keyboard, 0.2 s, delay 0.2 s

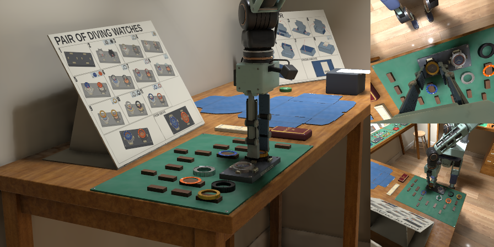R 151 354 1290, 1 100 0, -51 0 -86, 40. Base. Camera 399, 0 23 97, 100 2 0

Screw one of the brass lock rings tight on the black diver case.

> e3 x20
